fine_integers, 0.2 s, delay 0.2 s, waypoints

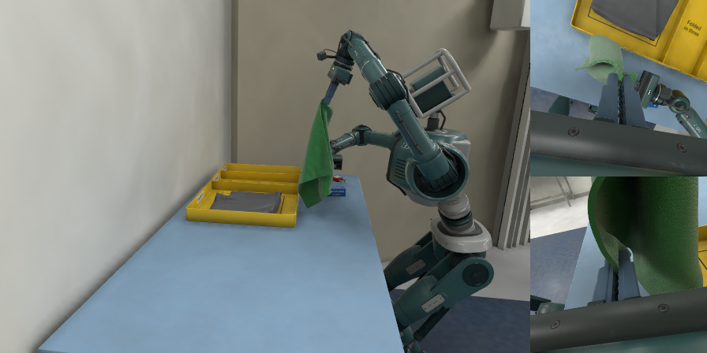R 378 -22 158, -3 98 -22, 100 3 1, 3. L 398 38 431, 35 -6 -94, 17 -98 12, 4. Base. Camera 389 1539 555, 14 -95 -26, -99 -15 2
37797,-2183,15781,-13420,-13918,-10818,301,39838,3791,43050,29900,2955,5244,403,0,0,0

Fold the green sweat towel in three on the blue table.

37781,-4236,17076,-14158,-14454,-10577,140,39928,4768,42924,29648,4266,5165,377,-13,9,1
